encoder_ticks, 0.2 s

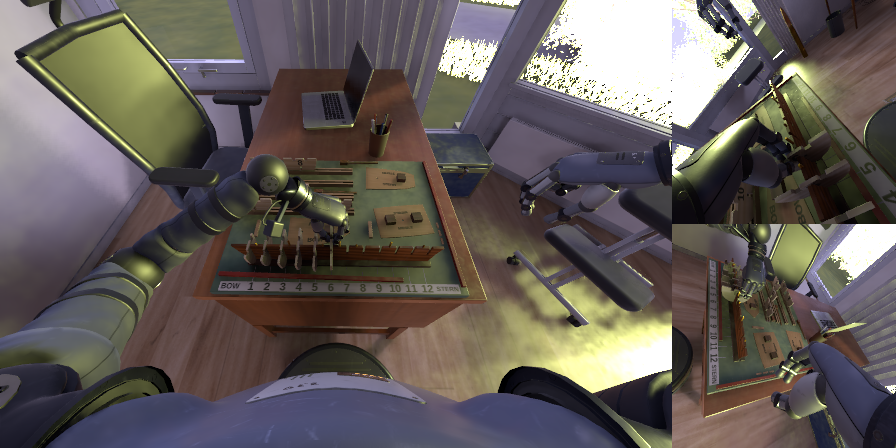R joints 77 101 -63 121 117 -67 -29, 383 -368 251, 0 0 -100, 65 76 0, 20, tips 15 29 125, 24 64 125, 6 64 125, -10 40 66, -21 39 60. L joints 47 30 -52 114 75 -77 -22, 421 11 98, -1 -4 -100, -1 100 -4, 0, tips 16 -38 124, 24 -54 126, 6 -54 126, -10 -43 56, -22 -42 51. Torso joints 607. Base. Head 0 54. Camera 133 0 568, 58 0 -82, 0 -100 0
2926,3198,1327,3428,3380,1281,1714,20,15,29,125,24,64,125,6,64,125,-10,40,66,-21,39,60,2583,2393,1451,3350,2901,1167,1793,0,16,-38,124,24,-54,126,6,-54,126,-10,-43,56,-22,-42,51,607,0,0,2048,2049,2667

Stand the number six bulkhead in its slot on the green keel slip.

2926,3198,1328,3428,3380,1281,1714,20,15,29,125,23,65,125,6,64,126,-10,40,66,-21,39,60,2572,2395,1446,3345,2892,1178,1782,0,17,-51,119,22,-46,123,5,-47,122,-11,-43,55,-21,-41,52,607,0,0,2048,2049,2667
